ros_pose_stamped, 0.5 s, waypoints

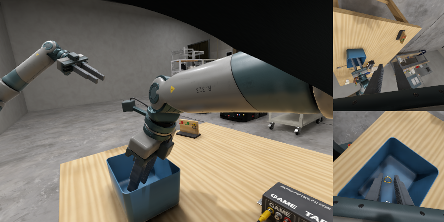R 496 7 36, -14 42 -90, 95 32 0, 33. L 589 414 317, 45 -71 -54, 89 37 27, 31. Base. Camera 303 -338 306, 66 72 -21, 73 -68 -7
right_pose: {position: {x: 0.4959, y: 0.0075, z: 0.0362}, orientation: {x: -0.569, y: -0.790, z: -0.131, w: 0.184}}
right_gripper: {position: 0.0330}
left_pose: {position: {x: 0.5888, y: 0.4139, z: 0.3170}, orientation: {x: 0.539, y: 0.693, z: -0.160, w: 0.452}}
left_gripper: {position: 0.0309}
base: {forward: 0.0000, left: 0.0000, turn_left: 0.000}

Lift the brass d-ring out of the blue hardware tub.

right_pose: {position: {x: 0.4955, y: 0.0092, z: 0.0205}, orientation: {x: -0.565, y: -0.794, z: -0.132, w: 0.181}}
left_pose: {position: {x: 0.5889, y: 0.4139, z: 0.3169}, orientation: {x: 0.539, y: 0.693, z: -0.160, w: 0.452}}
base: {forward: 0.0001, left: 0.0000, turn_left: 0.000}
